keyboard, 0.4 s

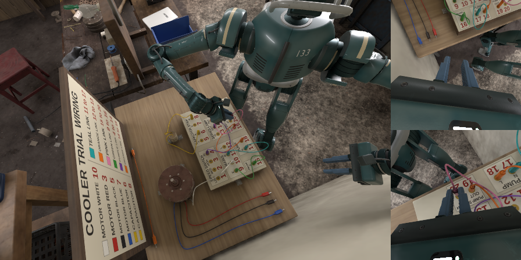R 105 737 398, 68 73 9, 12 0 -99, 12. L 395 618 131, -51 85 12, 22 0 97, 25. Base. Camera 1598, -7 91 41, 100 8 0

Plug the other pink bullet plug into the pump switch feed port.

R> a1 f5 k1 x12
